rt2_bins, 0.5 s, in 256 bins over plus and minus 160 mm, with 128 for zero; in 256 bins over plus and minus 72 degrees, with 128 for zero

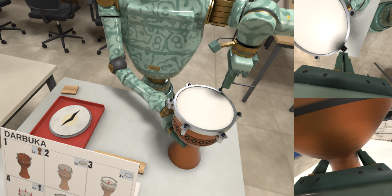R 486 222 129, 63 77 -10, 77 -63 0, 82. L 394 281 345, -1 0 -100, -100 1 1, 4. Base. Camera 895 109 732, -68 -12 -72, -23 97 5

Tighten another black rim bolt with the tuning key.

0 128 128 128 128 128 128 89 128 127 124 128 128 128 253 128 128 128
